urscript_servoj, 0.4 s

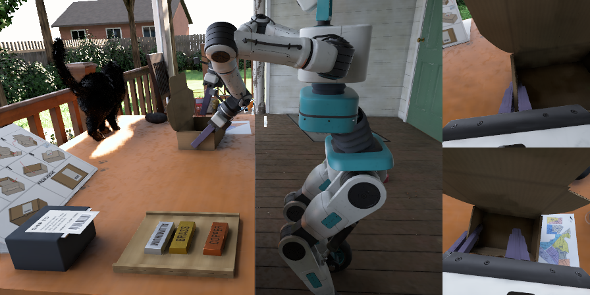R joints 113 17 -115 96 -88 63 -105, 529 -34 115, 33 6 -94, 6 -100 -4, 0. L joints 104 22 -131 120 -145 70 -57, 518 117 28, 70 4 -71, 6 -100 0, 9. Torso joints 275. Base. Camera 127 1146 413, 25 -90 -35, -97 -25 -5
servoj([1.9684, 0.2949, -2.0031, 1.6763, -1.5426, 1.0917, -1.8266]) # right
rq_move(255) # right
servoj([1.8113, 0.3821, -2.2939, 2.0873, -2.5268, 1.2162, -0.9877]) # left
rq_move(238) # left
set_torso([0.275])
set_base([0.000, 0.000, 0.0000])

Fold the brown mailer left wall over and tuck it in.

servoj([1.8292, -0.0219, -1.8764, 1.1391, -1.2997, 1.2627, -2.0913]) # right
rq_move(254) # right
servoj([1.8100, 0.3839, -2.2945, 2.0887, -2.5329, 1.2165, -0.9840]) # left
rq_move(241) # left
set_base([0.000, 0.000, -0.0003])
